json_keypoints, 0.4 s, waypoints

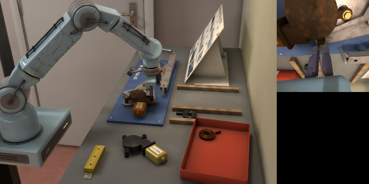R 537 285 56, 0 0 -100, -15 99 0, 8. Base. Camera 768 -1007 727, -19 87 -46, 98 20 -4
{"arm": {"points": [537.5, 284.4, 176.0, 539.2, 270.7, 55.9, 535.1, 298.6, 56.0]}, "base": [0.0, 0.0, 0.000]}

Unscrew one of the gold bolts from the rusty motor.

{"arm": {"points": [534.8, 283.4, 176.0, 543.6, 278.2, 56.0, 526.2, 288.0, 56.0]}}
